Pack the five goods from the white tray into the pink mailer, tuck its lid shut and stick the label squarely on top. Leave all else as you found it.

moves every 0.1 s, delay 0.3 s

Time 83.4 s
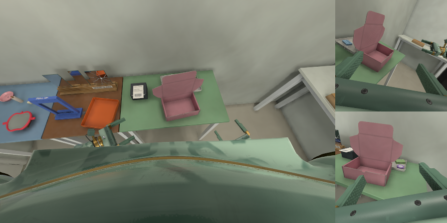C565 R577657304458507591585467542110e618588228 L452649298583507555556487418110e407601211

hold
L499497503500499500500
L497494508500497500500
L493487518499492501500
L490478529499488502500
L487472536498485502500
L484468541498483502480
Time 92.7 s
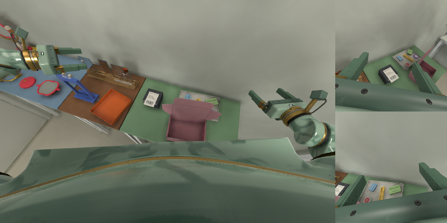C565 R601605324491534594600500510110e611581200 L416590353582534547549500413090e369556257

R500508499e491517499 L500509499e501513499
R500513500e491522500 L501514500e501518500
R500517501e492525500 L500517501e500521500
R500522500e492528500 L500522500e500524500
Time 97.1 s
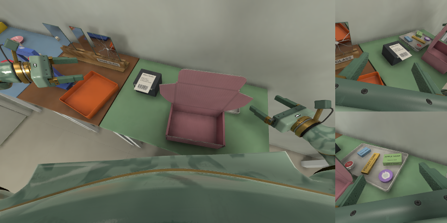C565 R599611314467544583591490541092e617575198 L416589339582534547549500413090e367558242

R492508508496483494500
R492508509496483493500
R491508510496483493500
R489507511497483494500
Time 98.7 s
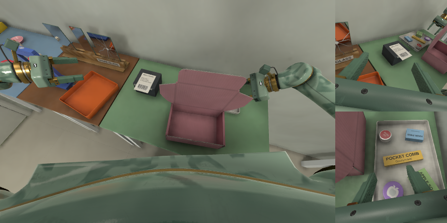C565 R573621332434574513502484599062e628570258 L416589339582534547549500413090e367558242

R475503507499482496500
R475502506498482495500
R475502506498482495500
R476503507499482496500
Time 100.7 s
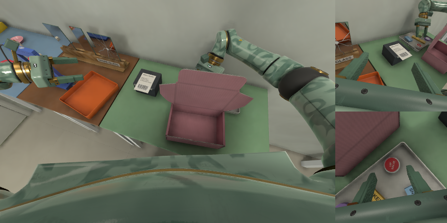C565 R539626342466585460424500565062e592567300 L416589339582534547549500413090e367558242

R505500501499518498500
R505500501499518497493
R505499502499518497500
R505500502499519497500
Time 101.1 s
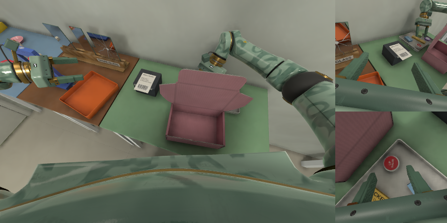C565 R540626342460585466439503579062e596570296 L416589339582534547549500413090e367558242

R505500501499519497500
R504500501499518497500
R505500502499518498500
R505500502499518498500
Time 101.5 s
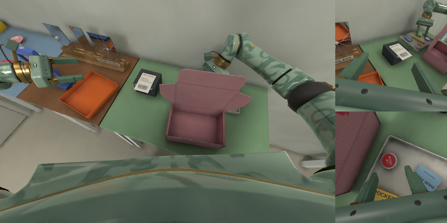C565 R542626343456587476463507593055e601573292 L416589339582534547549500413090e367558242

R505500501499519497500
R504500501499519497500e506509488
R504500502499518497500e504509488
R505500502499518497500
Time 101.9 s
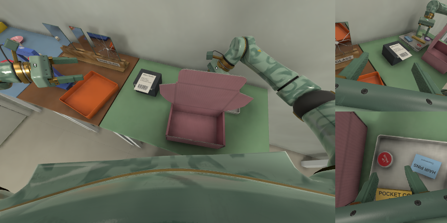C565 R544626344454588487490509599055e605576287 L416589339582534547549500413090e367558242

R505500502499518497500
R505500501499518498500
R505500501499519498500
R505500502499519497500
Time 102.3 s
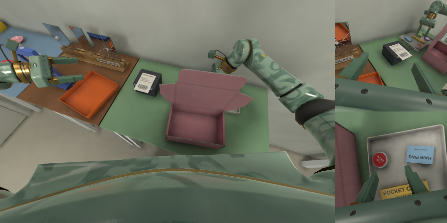C565 R546626345456590499518510598055e607579282 L416589339582534547549500413090e367558242

R506500501499518497500
R506500501499518497500
R506501501499518497500
R506500502499519497500
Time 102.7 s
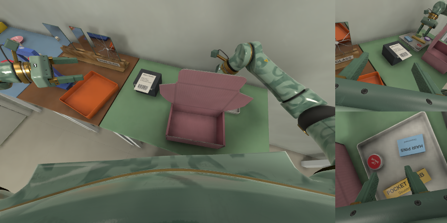C565 R548626346460591509545511589055e609580279 L416589339582534547549500413090e367558242

R506500502499519497500
R506500501499518497500
R506500500499518497500e505496499
R506500500499519497500e507491502
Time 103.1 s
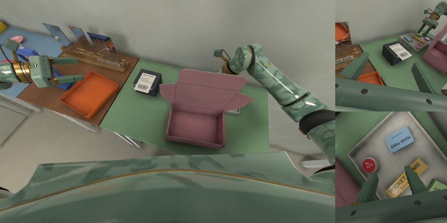C565 R551626347468593518568510573055e609582276 L416589339582534547549500413090e367558242

R506500501499519497500e507489504
R507500501499518497500e507488505
R507499500499518498500e507487506
R508499500499519498500e506486507
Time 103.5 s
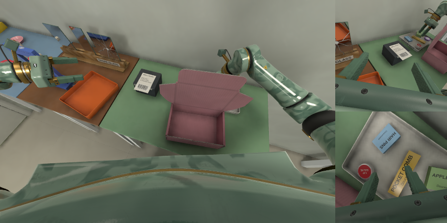C565 R553627347477594524585507551055e611579277 L416589339582534547549500413090e367558242

R508499500499519497500e504486508
R508500500499518497500e502487509
R507500500499518497500e501487509
R507499500499518498500e500487509
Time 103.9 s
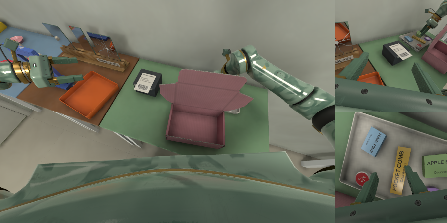C565 R557626347488595528597505526055e614573280 L416589339582534547549500413090e367558242

R506499500499515498500e500490507
R505500499499510498500e500494505
R503500500500505499500
R501499500
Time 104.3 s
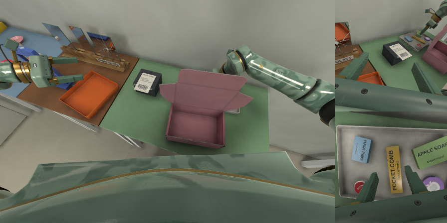C565 R560626348499596528600501499055e614568283 L416589339582534547549500413090e367558242

hold
hold
R500504502499500500497
R501510505498499500496
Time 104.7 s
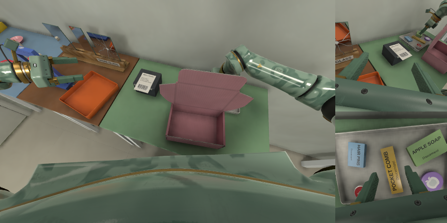C565 R561626348502596528600500493055e614567284 L416589339582534547549500413090e367558242

R501519509496499501497
R501525512495499501500
R501527510496499500497
R501525506
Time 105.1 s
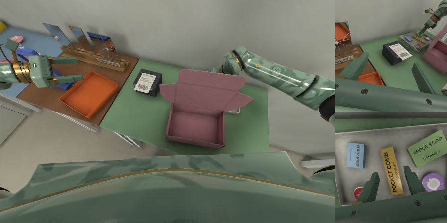C565 R561629349502597526600500493049e612569285 L416589339582534547549500413090e367558242

R500519503500500500497
R500513501e496502501
R500507500500500500497
hold
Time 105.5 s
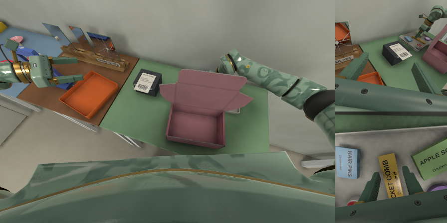C565 R561641353501598521600500494043e607573287 L416589339582534547549500413090e367558242

R500501500500500500497
hold
R500501500500500500497
hold
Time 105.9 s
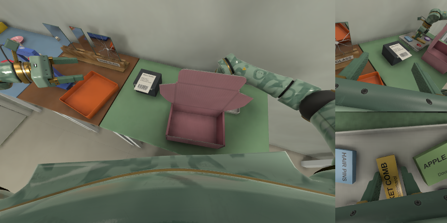C565 R561643354501598521600500494036e606573288 L416590339582534547549500413090e367558242

R500500500500500500497
R500494499
R501487499500499500500
R505479497500497501500
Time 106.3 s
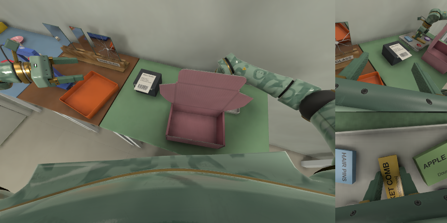C565 R561643354501598521600500494034e606573288 L416590339582534547549500413090e367558242

R510475493501495501500
R517477489501492501500
R524482486500488501500
R532485482500485501500
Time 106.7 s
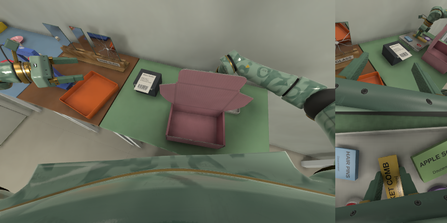C565 R563637352500598521600501497033e611569286 L416590339582534547549500413090e367558242

R536487479501482502500
R538487478501481502500
R537488477501481502500
R536488477501481502500
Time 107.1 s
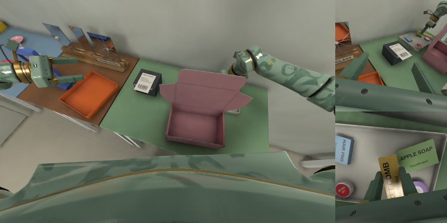C565 R574629346495598522599502516033e623562276 L416590339582534547549500413090e367558242

R535488476501481502500
R533488475501481502500
R532488473500481502500
R530488471500481502500
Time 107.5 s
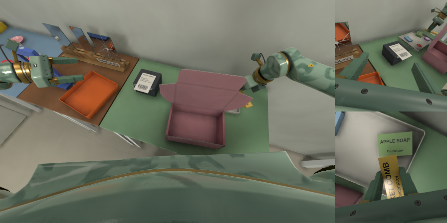C565 R590624336486597521590504544033e634551262 L416590339582534547549500413090e367558242

R527488468500481502500
R522489464500481502500
R517490459499482502500
R508491457499484502500
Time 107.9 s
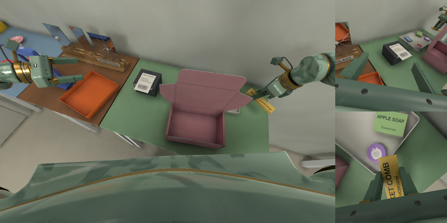C565 R603619324478596517574505567033e639540249 L416589339582534547549500413090e367558242

R499494457498486501500
R489496459498489501500
R480498462497491501500
R471499469498493500500e499492489
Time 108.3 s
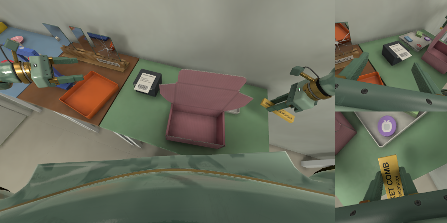C565 R609615307473596510555507583033e639527238 L416589339582534547549500413090e367558242

R463501475498495499500
R454503484499496499500
R448504491
R446505498500500498500
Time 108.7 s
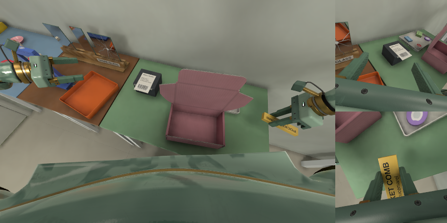C565 R599614292472596504544509589033e639523233 L416589339582534547549500413090e367558242

R446506503501501498500
R446506507501501498500
R446505510502502498500
R446505512502503498500
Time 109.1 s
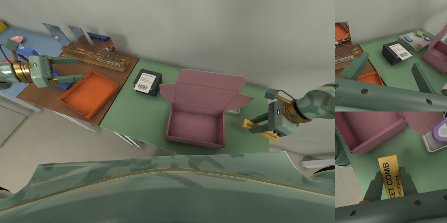C565 R577616289474596503542509590033e640535244 L416589339582534547549500413090e367558242

R446506512502503498500e470551550
R447506512502502497500e462544552
R447506513502502497500
R450505512501503498500
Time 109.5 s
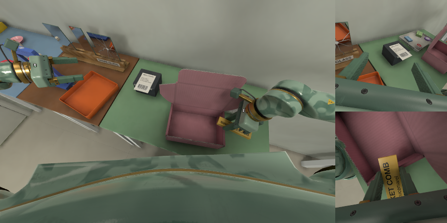C565 R554619293477597506546506589033e631558264 L416589339582534547549500413090e367558242

R455505510501502499500
R467503507502501499500e468510527
R480501504501501499500e480499520
R491500501e491497511
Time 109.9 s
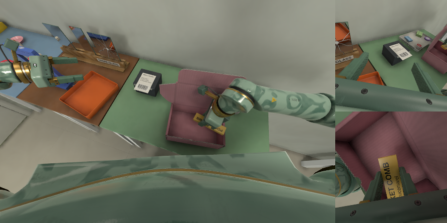C565 R532621298481598509549502587033e612572283 L416589339582534547549500413090e367558242

hold
hold
hold
hold
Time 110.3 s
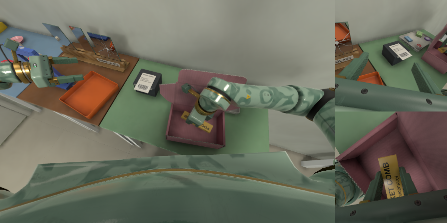C565 R524622300482598510550500587033e606572288 L416589339582534547549500413090e367558242

R500507500501500501500
R500515500501500502500
R501527499502500503500
R501535499503500504500e506510486
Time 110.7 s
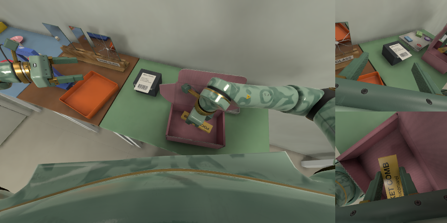C565 R524622300482598510550500587033e607572288 L416589339582534547549500413090e367558242

R501535499502500503500e504504492
R501528500501500502500e502499499
R500520500e500498501
R500513500501500501510e499499502
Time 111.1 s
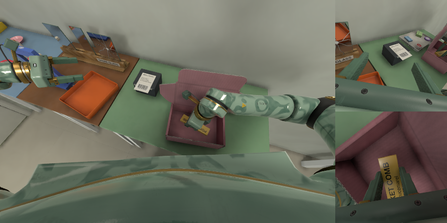C565 R524635300477597513550500587033e608576283 L416589339582534547549500413090e367558242

R500506500
R500501500500500500500
hold
hold
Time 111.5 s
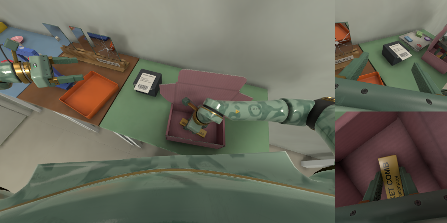C565 R524643300476596514550500587043e608576284 L416589339582534547549500413090e367558242

hold
hold
R500493499
R501485499
R502474500
